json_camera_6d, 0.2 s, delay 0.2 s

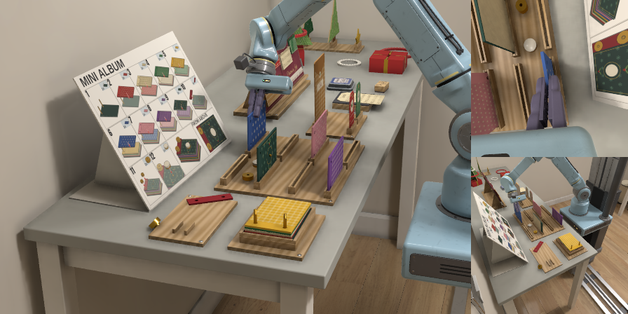R 41 -105 1812, -18 96 -22, -94 -11 32, 3. Camera 683, -2 -93 -38
{"arm": {"position": [0.041, -0.105, 1.812], "rotation": [-0.281, -0.261, -0.923, -0.942, -0.108, 0.318], "gripper": 0.003}}

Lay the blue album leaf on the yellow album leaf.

{"arm": {"position": [0.039, -0.169, 1.775], "rotation": [-0.310, -0.267, -0.913, -0.941, -0.054, 0.335], "gripper": 0.000}}
